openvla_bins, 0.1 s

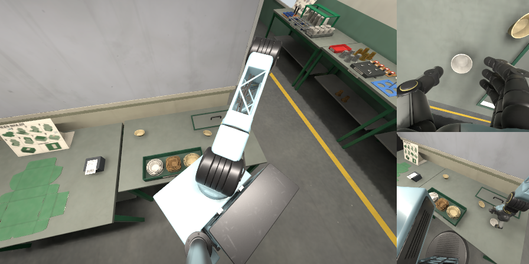R 271 31 1246, -1 52 85, -56 -71 43, 90, tips 0 -57 176, 30 55 178, 0 56 178, -30 55 178. Base. Camera 1184, 0 -53 -85

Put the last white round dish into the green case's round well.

131 129 132 128 128 128 150 128 128 128 128 128 128 128 128 128 128 128 128 128 128 128
